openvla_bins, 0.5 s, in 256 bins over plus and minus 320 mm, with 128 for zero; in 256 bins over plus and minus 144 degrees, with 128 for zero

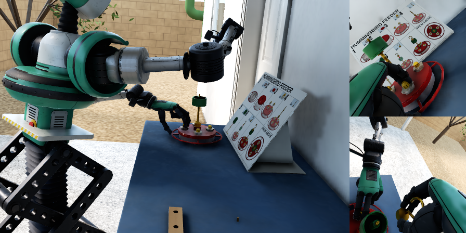R 105 -152 1362, -9 95 31, -67 -29 68, 17, tips 16 29 124, 24 61 125, 6 60 125, -10 42 56, -22 42 51. L 12 44 1391, 44 89 12, -86 38 35, 58, tips 15 -11 124, 24 -83 125, 6 -86 125, -10 -43 56, -22 -42 51. Base. Camera 463, 7 -96 -27

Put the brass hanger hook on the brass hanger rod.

124 143 121 129 120 126 6 128 128 128 128 128 128 128 128 128 128 128 128 128 128 128 128 128 128 128 128 128 115 128 128 128 128 128 128 128 128 128 128 128 128 128 128 128 128 128 128
